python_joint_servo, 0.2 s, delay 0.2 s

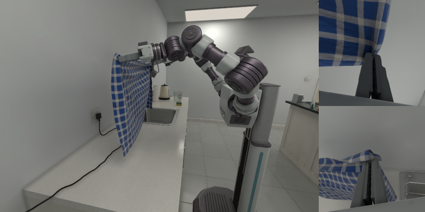R joints 142 22 -100 91 -56 -12 -32, 652 -25 1416, 91 29 -30, 31 -95 0, 3. L joints 150 59 -114 84 -57 -21 116, 651 503 1416, 94 28 -20, -27 96 8, 3. Torso joints 693. Camera 367 1038 1387, 20 -94 -26, -98 -21 1
right.servo_j([2.486, 0.386, -1.753, 1.591, -0.982, -0.202, -0.557])
right.gripper.move(0.003)
left.servo_j([2.612, 1.024, -1.992, 1.473, -0.997, -0.359, 2.027])
left.gripper.move(0.003)
torso.move(0.693)

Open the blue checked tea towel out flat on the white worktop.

right.servo_j([2.485, 0.385, -1.752, 1.580, -0.971, -0.217, -0.569])
right.gripper.move(0.004)
left.servo_j([2.603, 1.027, -1.985, 1.467, -0.958, -0.372, 2.003])
left.gripper.move(0.005)
